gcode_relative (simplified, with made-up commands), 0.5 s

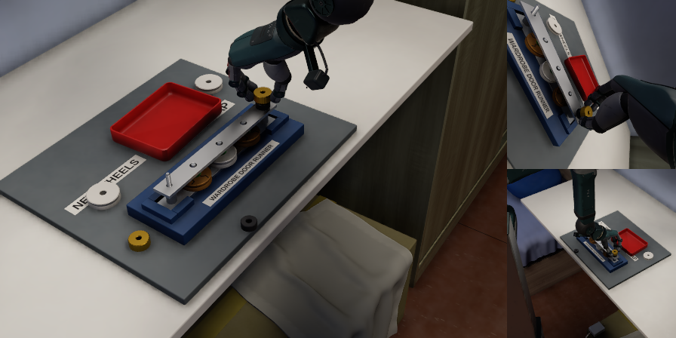R 227 -468 92, -22 -24 -95, 67 -74 3, 21, tips 16 28 124, 23 64 125, 6 65 126. Base. Camera 600 249 639, -34 -68 -65, -88 47 -3

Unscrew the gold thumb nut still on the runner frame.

G91 G1 X0.0 Y0.3 Z-0.8 A0.0 B0.0 C0.0 S33.7
M100 (thumb) 1.0 -14.1 1.4
M100 (index) 0.4 11.0 0.7
M100 (middle) -0.3 10.8 1.1
